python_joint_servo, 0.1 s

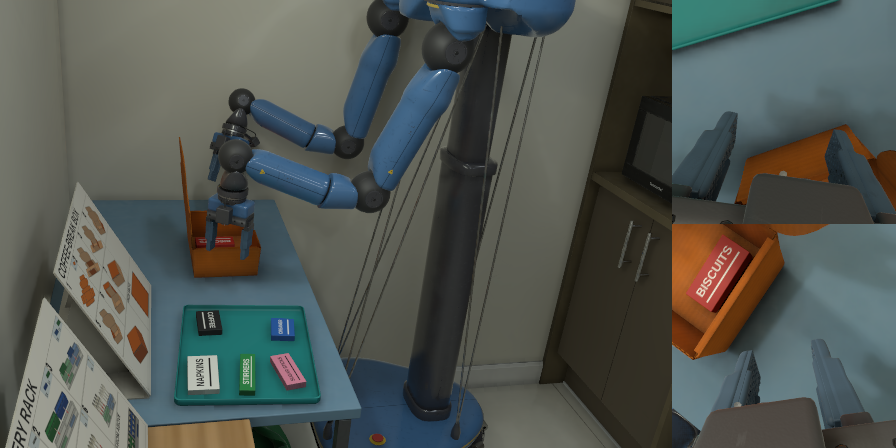R joints 11 6 108 23 -100 -49, 515 -211 937, 28 34 -90, 71 -70 -5, 44. L joints -3 16 94 0 -108 62, 537 191 916, 5 0 -100, 85 -52 4, 74. Torso joints 735. Base. Camera 720 1686 1648, -26 -88 -40, -97 24 9
right.servo_j([0.191, 0.105, 1.882, 0.406, -1.743, -0.850])
right.gripper.move(0.044)
left.servo_j([-0.055, 0.285, 1.646, -0.001, -1.885, 1.075])
left.gripper.move(0.074)
torso.move(0.735)
base.move(0.000, 0.000, 0.000)

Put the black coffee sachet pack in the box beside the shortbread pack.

left.servo_j([0.057, 0.332, 1.543, -0.009, -1.837, 1.196])
